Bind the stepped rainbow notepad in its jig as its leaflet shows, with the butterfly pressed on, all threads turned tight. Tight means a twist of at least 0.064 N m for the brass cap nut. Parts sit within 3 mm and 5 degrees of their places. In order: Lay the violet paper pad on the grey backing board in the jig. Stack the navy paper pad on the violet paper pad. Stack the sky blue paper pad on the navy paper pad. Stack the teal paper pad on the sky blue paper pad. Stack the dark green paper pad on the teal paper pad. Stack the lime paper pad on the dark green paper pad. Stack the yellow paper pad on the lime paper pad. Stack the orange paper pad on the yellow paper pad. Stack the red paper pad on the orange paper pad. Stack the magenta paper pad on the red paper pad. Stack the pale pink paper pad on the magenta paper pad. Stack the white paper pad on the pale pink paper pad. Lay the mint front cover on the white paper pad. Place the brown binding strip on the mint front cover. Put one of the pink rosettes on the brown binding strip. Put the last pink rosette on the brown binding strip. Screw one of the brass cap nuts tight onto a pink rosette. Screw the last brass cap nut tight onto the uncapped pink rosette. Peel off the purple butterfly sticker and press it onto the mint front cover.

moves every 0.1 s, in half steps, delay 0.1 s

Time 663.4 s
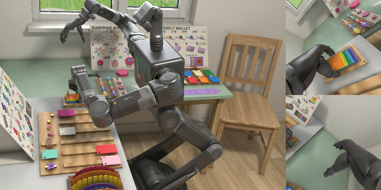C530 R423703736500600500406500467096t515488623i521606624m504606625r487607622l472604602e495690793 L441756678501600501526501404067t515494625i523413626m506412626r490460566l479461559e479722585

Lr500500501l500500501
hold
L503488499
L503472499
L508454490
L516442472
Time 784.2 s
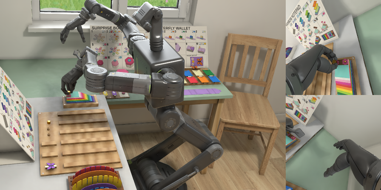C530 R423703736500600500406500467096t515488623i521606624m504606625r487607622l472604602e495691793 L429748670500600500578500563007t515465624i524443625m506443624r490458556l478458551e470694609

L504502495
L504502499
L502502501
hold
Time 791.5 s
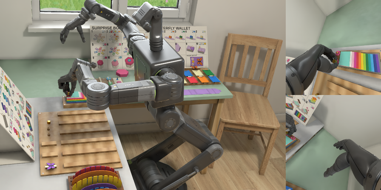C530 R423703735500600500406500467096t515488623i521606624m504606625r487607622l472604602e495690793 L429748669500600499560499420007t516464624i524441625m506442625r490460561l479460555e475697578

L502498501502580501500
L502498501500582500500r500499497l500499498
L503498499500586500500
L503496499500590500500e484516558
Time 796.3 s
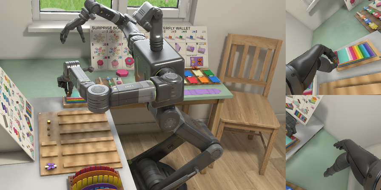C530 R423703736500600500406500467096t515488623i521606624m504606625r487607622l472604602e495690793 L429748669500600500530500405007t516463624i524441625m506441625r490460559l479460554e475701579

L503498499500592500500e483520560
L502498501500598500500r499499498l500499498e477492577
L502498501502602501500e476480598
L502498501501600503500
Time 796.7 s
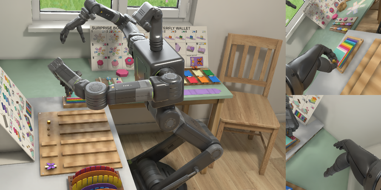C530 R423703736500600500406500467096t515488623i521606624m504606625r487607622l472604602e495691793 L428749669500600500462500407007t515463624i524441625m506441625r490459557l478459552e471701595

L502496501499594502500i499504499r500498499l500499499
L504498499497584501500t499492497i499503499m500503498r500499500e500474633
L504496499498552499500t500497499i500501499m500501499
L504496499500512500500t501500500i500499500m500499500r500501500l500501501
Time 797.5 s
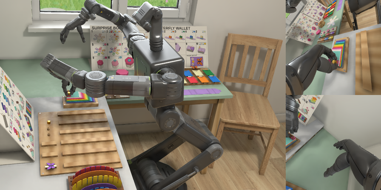C530 R423703735500600500406500467096t515488623i521606624m504606625r487607622l472604602e495690793 L428748669500600500448500415013t515466624i524439625m506438625r490459556l478459552e470698600

L503496499499396502500t500503500i500498501
L504496499499398502500t500503500i500499500m500499500r500501502l501500502e521454416
L504496499504408501500r500501504l500500503e517432445
L503496499504420501500r500501507l501501503
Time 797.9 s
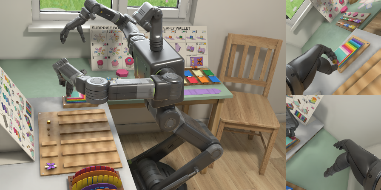C530 R423703736500600500406500467096t515488623i521606624m504606625r487607622l472604602e495690793 L429748669500600499517499401019t515470624i524437625m506436625r490460558l478459553e474689582

L503498499502430501500i500499500l501502504
L503498499502434501500r500500504e510408520
L504496499502438501500m500500501r500500502l501501503e510412533
L504496499500440500500r500500502l500500502e505450529
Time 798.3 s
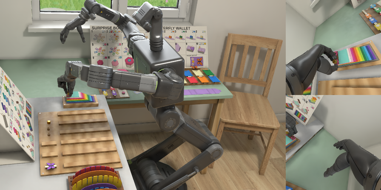C530 R423703736500600500406500467096t515488623i521606624m504606625r487607622l472604602e495690793 L429748669500600500565500424019t515470624i524436625m506436625r490460564l479461558e476671584

L504498499500438500500r500500502l500500502e495502513
L502498501500422500500e486540510
L502500501500408500500l500500501e477568524
L499496502501398503500e474590539
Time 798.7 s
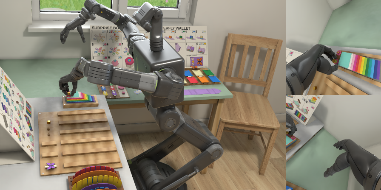C530 R423703735500600500406500467096t515488623i521606624m504606625r487607622l472604602e495690793 L429748669500600500596500473019t515470624i524436625m506436626r490460566l479461559e474677587

L499496502499396502500t500499500i500501500m500503499e474608561
L502498501500394500500t500496500i500503500m500506499e481606580
L504498499500400500500m500505500
L504500499498432499500t500496500i500504500m500504500
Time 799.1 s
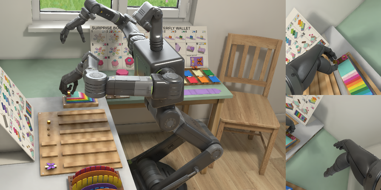C530 R423703736500600500406500467096t515488623i521606624m504606625r487607622l472604602e495690793 L429748670499600501591500542013t515467624i524438625m506440626r490460566l479461559e470695600

Lt500497500i500504500m500499500
Lt500499500
L505498498500500500500t500501500i499500500m500501499
Lt501496499i499501499m500504499r500500499
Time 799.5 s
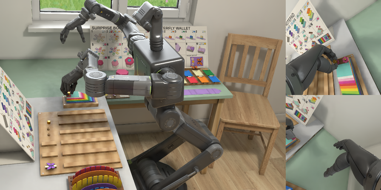C530 R423703735500600500406500467096t515488623i521606624m504606625r487607622l472604602e495690793 L429748670500600500588500547012t515466624i524440625m506439625r490460566l479461559e470696604

L503498499t501494498i499502499m500505499r500500497l501500498
Lt501496499m500504499
L503498499500502500500t500496499r500500497l501500497
L503498499500506500500t500495498i500503499m499504498r500500497
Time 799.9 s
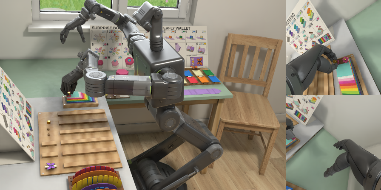C530 R423703736500600500406500467096t515488623i521606624m504606625r487607622l472604602e495690793 L429748670500600500588500547010t515465624i523440625m507441625r490460563l479461557e470696604

L501498498500538500500t501494498r500500497l500500497
L501498498500576500500r500500497
L501498496500598500500r500500497l500499498
L503500497500602500500t499493498i499504499m500504499l501499498e516496419
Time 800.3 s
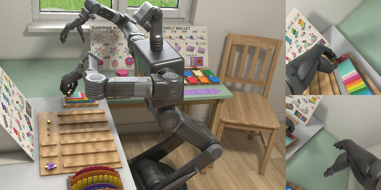C530 R423703735500600500406500467096t515488623i521606624m504606625r487607622l472604602e495690793 L429748669500600499600500494009t516464623i524440625m506442625r490460559l479460554e471696592

L503500499500604500500t499492498r500499498
L503498499502602501500t499492498i499505499m500505499l500499498
L503498499503592499500m500505498r500499498e515480458
L503498499503582499500e507454479
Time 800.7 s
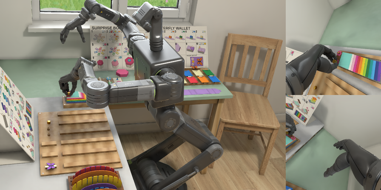C530 R423703735500600500406500467096t515488623i521606624m504606625r487607622l472604602e495690793 L429749669500600499578499437008t516464624i524441625m506442625r490459558l479459552e475694579

L501498498502576501500r499499499l500499499
L501498498502574501500
L501498498500574500500
L501498498500576500500t499491497r500498499
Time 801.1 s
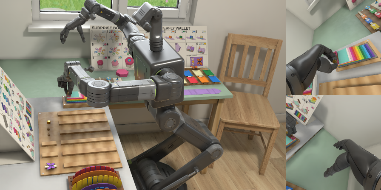C530 R423703736500600500406500467096t515488623i521606624m504606625r487607622l472604602e495691793 L428748669500600500533500406008t516464624i524441625m506442625r490459557l478458551e475695579

L503498499500582500500e488536547
L503498499500592500500
L502498501499598502500
L502498501502602501500
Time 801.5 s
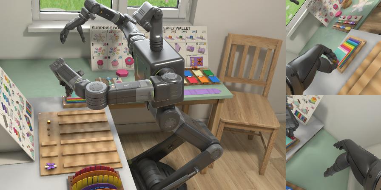C530 R423703736500600500406500467096t515488623i521606624m504606625r487607622l472604602e495690793 L428749669500600500471500404008t515464624i524441625m506442625r490457556l478458551e472702592

L502498501500596500500
L502498501499586502500
L504498499499568502500t499495498i499502499m500503499e500466608
L504496499497536501500t500499500i500501500m500501500
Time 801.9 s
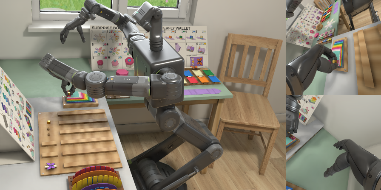C530 R423703736500600500406500467096t515488623i521606624m504606625r487607622l472604602e495690793 L428749669500600501419501441008t515466624i523442625m506443625r490457556l478458551e470699615

L501496498497496501500t500499500i500498500m500498500
L501498496497456501500t500500499i500498500m500497500
L502498494497428501500t500501499i500497500m500497500
L504496495499412502500i500497500m500497500e506500379
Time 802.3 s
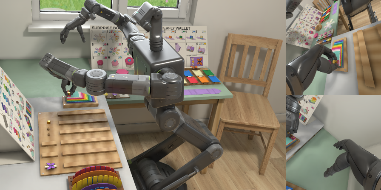C530 R423703735500600500406500467096t515488623i521606624m504606625r487607622l472604602e495690793 L428749669500600499438500422012t515467624i523439625m506440625r490457556l478458551e470699605

L503496497502402501500t500503500i500497500m500497500
L504496499502398501500t500502500m500498500e519476397
L504498499502400501500m500498500r500501501l500500501e520452418
L504496499502408501500r500502504l500500503
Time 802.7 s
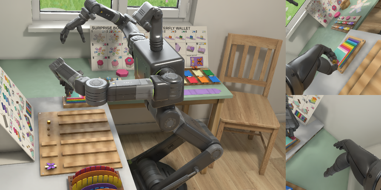C530 R423703736500600500406500467096t515488623i521606624m504606625r487607622l472604602e495690793 L429748669500600499512499401017t515469623i524436625m506437625r490458556l478458551e473693584

L503496499502422501500t500501501l500501503e513422475
L503498499501430503500m501499500r500501507l501502506
L503498499501434503500t500501501r500501505l500501503
L504498499500438500500t500501500i500499500r500501504l500500503e505430527
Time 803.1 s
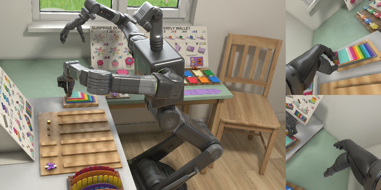C530 R423703736500600500406500467096t515488623i521606624m504606625r487607622l472604602e495690793 L429748669499600500558500419019t515470624i524436625m506436625r490460563l478460557e476676582

L504496499500438500500r500500502l500500502e500472517
L504498499500434500500r500500502e492518510
L502498501502418501500e485550514
L500498500502402501500e479560537
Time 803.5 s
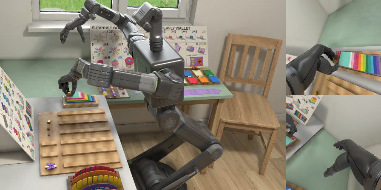C530 R423703735500600500406500467096t515488623i521606624m504606625r487607622l472604602e495690793 L429748669500600500588500452020t515471624i524435625m507436625r490460565l478460559e475677585

L499498502500396500500l500501501e475584555
L501496503500396500500t500497500i500503500m500503500e477606571
L502500501500394500500t500496500i500504500m500505500e483596585
L503498499498408499500t500496500l501500500
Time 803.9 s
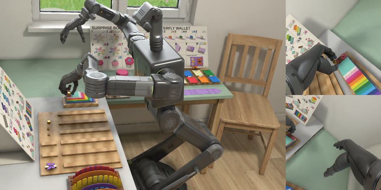C530 R423703736500600500406500467096t515488623i521606624m504606625r487607622l472604602e495690793 L428748670499600501595500533014t515468624i524438625m507439625r490460566l478461559e470695597

L504500499498448499500t500496500i500504500m500505500
L505498498498498499500t500496500i500504500m500504500
L503500497498550499500t500496500i500504500m499500500
L503500497498586499500t500499500i500500499m499502499
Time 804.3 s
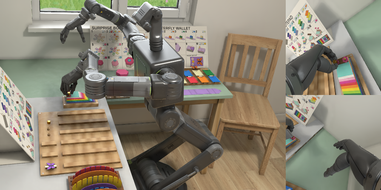C530 R423703736500600500406500467096t515488623i521606624m504606625r487607622l472604602e495691793 L429748670500600500595500531010t515466625i524441626m507441626r490460566l479461559e470697599

L503502497500602500500t500494498i499502499m500504498r500500499l500500499e515496414
L503500497500604500500t500490496i499504498m500506497r500500497l500500497
L503498497501604498500m500505498
L503498499503602499500t500490497i499506498m500505498r500500497e519502445
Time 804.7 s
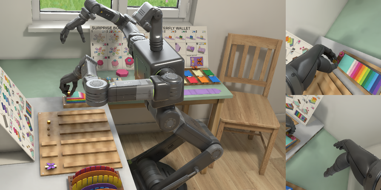C530 R423703735500600500406500467096t515488623i521606624m504606625r487607622l472604602e495690793 L429749669501600499587499451008t516464624i524441625m506442625r490460563l479461557e474697583

L501498498502596501500t499491497r500500497l501499498
L503496499502588501500l501499498
L503496499502584501500r500500497l501499498
L500496500502582501500r500500497l500500498
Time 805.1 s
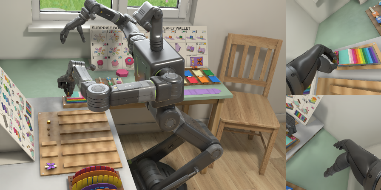C530 R423703736500600500406500467096t515488623i521606624m504606625r487607622l472604602e495690793 L429749669500600499541500409008t515464624i524441625m506442625r490460560l479460554e476699578

L501498498500584500500
L501498498500592500500r500499497l500500498
L503498499500598500500e479504573
L502496501502602501500
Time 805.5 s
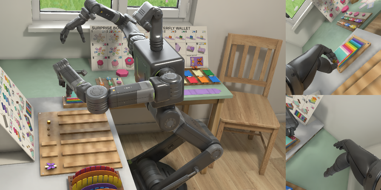C530 R423703736500600500406500467096t515488623i521606624m504606625r487607622l472604602e495690793 L428749669500600499475499403008t515464624i524441625m506442625r490459557l479460552e473704588

L502496501500600500500r499499499l500499499
L502496501500582500500e488482608
L503496499500568500500
L505498498499562502500r500498499l500499499e500472597
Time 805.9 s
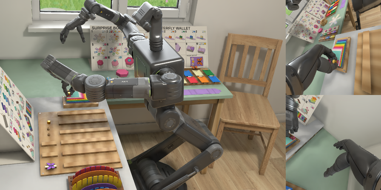C530 R423703736500600500406500467096t515488623i521606624m504606625r487607622l472604602e495690793 L428749669501600501430501429008t515465624i523442625m506442625r490459556l478459551e470701609

L505498498499544502500
Le501480539
hold
hold
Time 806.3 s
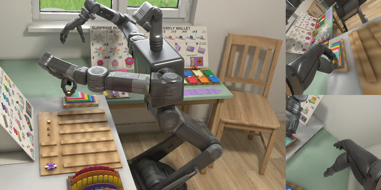C530 R423703736500600500406500467096t515488623i521606624m504606625r487607622l472604602e495690793 L428749669500600501418501443008t515465624i523442624m506443625r490457556l478458551e470697618

L503496497499500502500t500491497i500503499m500502499
Lt500492498i500502500m500502500
Lt499493498
Lt500495499i499502500m500502500
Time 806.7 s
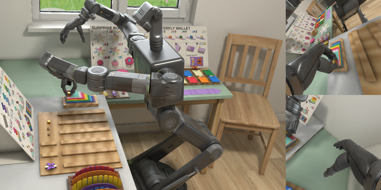C530 R423703736500600500406500467096t515488623i521606624m504606625r487607622l472604602e495690793 L428749669500600501417500444008t515465624i524442625m506442625r490457556l478458551e470697618

L503498499500498500500t500498499i500501499m500501499
L500498500498488499500t500501500i500500499m500500499
L500498500498458499500i500499499m500499499
L501496498499426502500t500502500i500498500m500498500
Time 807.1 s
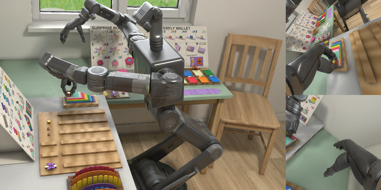C530 R423703736500600500406500467096t515488623i521606624m504606625r487607622l472604602e495690793 L428749670500600499425500434011t515467624i524441624m506441625r490457556l478458551e470697613

L504496495501406503500t500502500i500497500m500497500e504502366
L504496495502400501500t500503500m500497500
L505496498502398501500t500501500i500498500e519476397
L504496501504400501500i500499500e518452419
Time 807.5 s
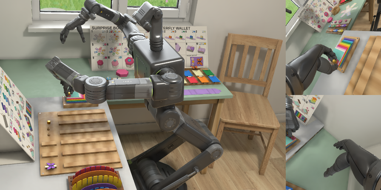C530 R423703735500600500406500467096t515488623i521606624m504606625r487607622l472604602e495690793 L428749669500600498485498401017t515469624i524438625m507438625r490457556l478458551e472696588

L504496501504408501500e517428446
L504496499504422501500t500501500m500499500r500502504l500502504
L504496499502432501500i500499500m500498500l500501503
L504498499502436501500i500499501r500502507l501502506e509410522
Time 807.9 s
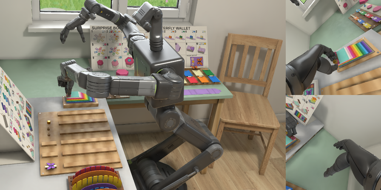C530 R423703736500600500406500467096t515488623i521606624m504606625r487607622l472604602e495690793 L428748669500600500543500410018t515469624i524437625m507437625r490459559l478459553e475680581

L503498499502438501500t500501500r500500504e508420532
L503496499500438500500r500500503l500500503e503462522
L504498499501432498500r500500502l500500502e493510513
L502498501500418500500r500500502l500500502e485546514
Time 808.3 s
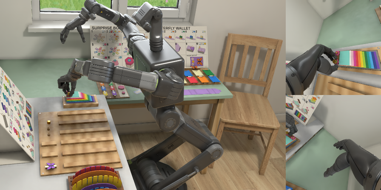C530 R423703736500600500406500467096t515488623i521606624m504606625r487607622l472604602e495691793 L429748669500600500583499444019t515470624i524436626m507436625r490459564l478460558e476671585

L501498503500404500500r500500502e477572530
L501498503501396503500r500500502e473598546
L501498503499394502500t500497500i500505500m500504500r500501502l501501501e476614564
L502498501500394500500t500496500i500506500m500505500e482596583
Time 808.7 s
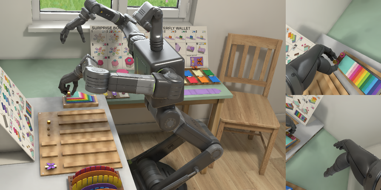C530 R423703736500600500406500467096t515488623i521606624m504606625r487607622l472604602e495690793 L428748670499600501600501505018t515470624i524437626m507436625r490459566l478461559e471690593

L504498499500408500500i500506500
L505498498498450499500t500496500i499504500m500505500
L505498498498498499500m499500500
L503500497499550497500t500501500m500501499
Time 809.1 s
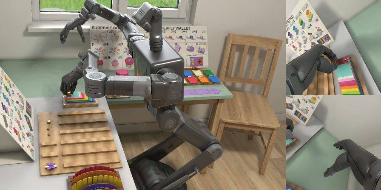C530 R423703736500600500406500467096t515488623i521606624m504606625r487607622l472604602e495691793 L429748670499600500593500538011t515466624i524442626m506440626r490460566l479461560e470696602

L503500497498586499500t500497499i499504499m500503499r500500499
L503500497500602500500t501493497i499507497m500505498r500500497l500500498e515494414
L503500497500604500500t501489496i499508497m500505498l501500497
L503500497500602500500r500500497
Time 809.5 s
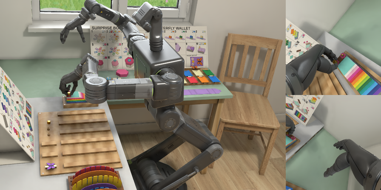C530 R423703735500600500406500467096t515488623i521606624m504606625r487607622l472604602e495690793 L429749669500600499597500477009t516466624i524443626m506442625r490460564l479461558e472696586

L503498497501600498500t500490497r500500497l501500497
L501498498503592499500r500500497e513502464
L501498498502586501500r500500497l500500497
L501496498502580501500r500500497
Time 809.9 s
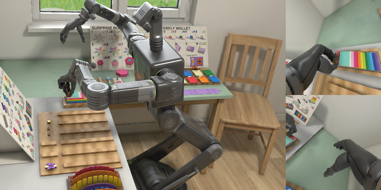C530 R423703735500600500406500467096t515488623i521606624m504606625r487607622l472604602e495691793 L429749669500600499561499421008t516465623i524444625m506442625r490460561l479461555e475696578

L501498498502578501500
L500498500502580501500r500499497l500499498
L500498500500588500500
L500498500501596498500e481510572
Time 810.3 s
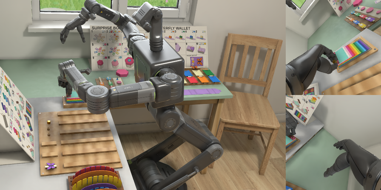C530 R423703735500600500406500467096t515488623i521606624m504606625r487607622l472604602e495691793 L428749669500600499498499400008t516465623i524444625m506442625r491459557l479460552e474703583

L500498500501600498500
L500496500500600500500t499491497r499499499l500499499e481486610
L502496501500590500500
L502496501499574502500
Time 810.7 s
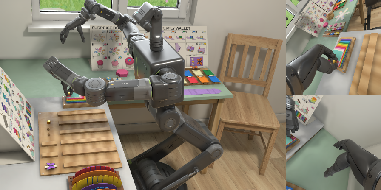C530 R423703736500600500406500467096t515488623i521606624m504606625r487607622l472604602e495690793 L428749669500600500442500419008t516465623i524444625m506442624r490459557l479459551e470701603

L504498499499564502500m500503499r500498499l500499500
L505498498497546501500t499495499i499503499m500502500r500499500e502470579
Lt500499500i500501500m500501500r500501500l500501500
L503496497497486501500t501501500i500499500m500499500l500501500
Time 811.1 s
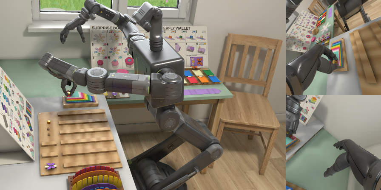C530 R423703736500600500406500467096t515488623i521606624m504606625r487607622l472604602e495690793 L428749669500600500419500442009t515466624i524443626m507442625r490458556l478459551e470697617

L503498497500448500500i500498500m500498500r500501500
L502496494500422500500t500501500i500497500m500497500e502504386
L504496495502404501500t500502500i500497500m500497500
L503496497502394501500i500497500m500497500e518484381
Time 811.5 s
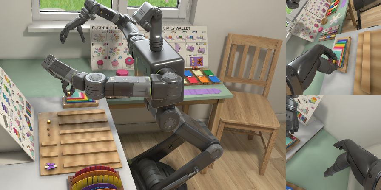C530 R423703735500600500406500467096t515488623i521606624m504606625r487607622l472604602e495690793 L428749669499600499465499406015t515468624i524440626m507438625r490459556l478460551e471698596

L504496499502396501500t500501500i500498500m500498499
L504496499502404501500i500499500e516438436
L504498501502414501500r500500501
L503496499502426501500i500497500m500500501r500500504l501500502e510418489
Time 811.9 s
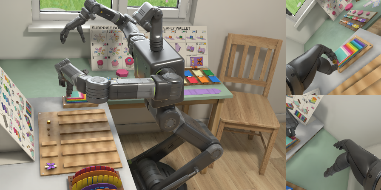C530 R423703736500600500406500467096t515488623i521606624m504606625r487607622l472604602e495691793 L429749669500600499531499405017t515469624i524438626m507436624r490459557l478460551e474687581

L504496499502436501500t500501500m500500501r500501504l501501505
L504496499502440501500i499498500r500501506l501501504e510412527
L504498499502442501500e508428532
L503498499500442500500m500499500r500500504l500500502e502466524
